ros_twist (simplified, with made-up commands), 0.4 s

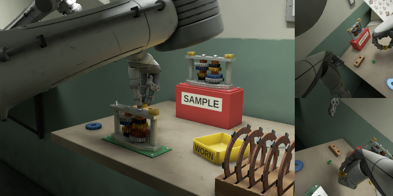R 567 254 91, 0 0 -100, 78 63 0, 18, tips 16 33 134, 26 66 136, 7 68 135, -11 46 60. L 500 480 189, 0 0 -100, -100 0 0, 104, tips 9 10 133, 25 -112 135, 6 -113 135, -11 -113 131. Camera 236 -559 303, 38 90 -23, 92 -39 -1

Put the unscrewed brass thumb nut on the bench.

right_twist: {linear: {x: 0.036, y: 0.010, z: -0.136}, angular: {x: 0.01, y: 0.01, z: -0.58}}
right_gripper: {position: 0.003}
right_thumb: {thumb_x: 0.000, thumb_y: 0.000, thumb_z: 0.000}
right_index: {index_x: 0.000, index_y: 0.000, index_z: 0.000}
right_middle: {middle_x: 0.000, middle_y: 0.000, middle_z: 0.000}
right_ring: {ring_x: 0.000, ring_y: 0.000, ring_z: 0.000}
left_twist: {linear: {x: 0.000, y: 0.000, z: 0.000}, angular: {x: 0.00, y: 0.00, z: 0.00}}
left_gripper: {position: 0.104}
left_thumb: {thumb_x: 0.000, thumb_y: 0.000, thumb_z: 0.000}
left_index: {index_x: 0.000, index_y: 0.000, index_z: 0.000}
left_middle: {middle_x: 0.000, middle_y: 0.000, middle_z: 0.000}
left_ring: {ring_x: 0.000, ring_y: 0.000, ring_z: 0.000}
